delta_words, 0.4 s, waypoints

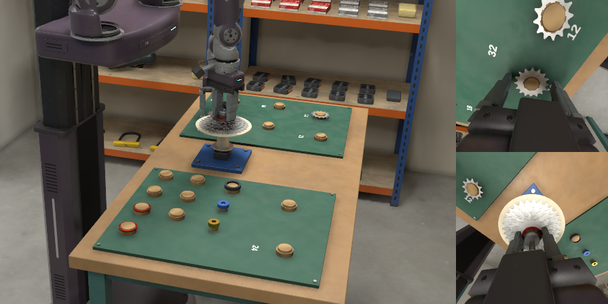R 18 662 1660, 0 100 0, 72 -1 -69, 41. L -1 774 1952, 1 100 0, -100 1 1, 83. Base. Camera 793, 2 42 91, 100 -4 0

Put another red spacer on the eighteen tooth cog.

R down 1 tipaway 0 open 16 L right 0 ccw 1 close 27 B500500500
